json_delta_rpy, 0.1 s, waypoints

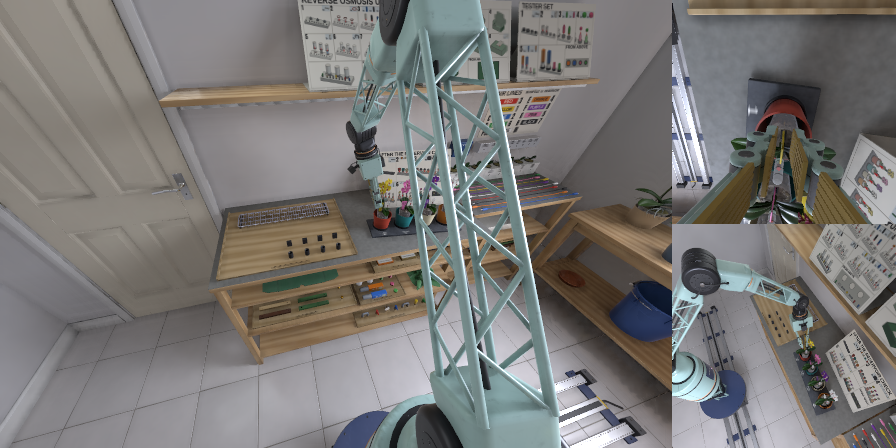R 836 -196 159, -4 -29 -96, 99 -13 0, 17. Camera 62 190 744, 74 -18 -65, -24 -97 0

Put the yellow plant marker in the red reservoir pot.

{"arm": {"position": {"x": 0.0, "y": 0.1, "z": 1.0}, "rotation": {"roll": 0.0, "pitch": -0.4, "yaw": 0.5}, "grip": 0.06}}
